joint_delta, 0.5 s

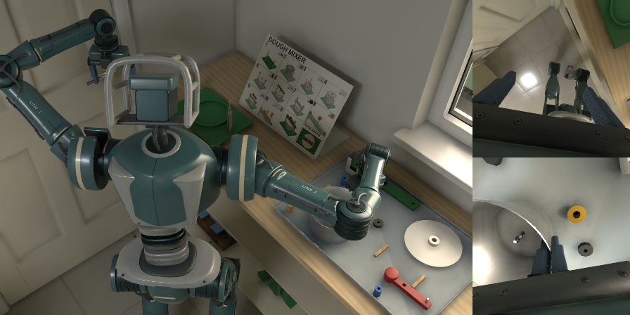R joints 84 124 -95 110 -84 86 -47, 155 -563 900, -8 13 -99, 52 -84 -15, 4. L joints 150 48 -119 109 132 -97 53, 357 218 1177, 0 0 -100, 0 -100 0, 110. Torso joints 372. Base. Camera -907 -292 2203, 68 7 -73, 10 -100 -1

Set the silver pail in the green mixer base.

R514436609542539594648496 L499502499504498503501500 T502
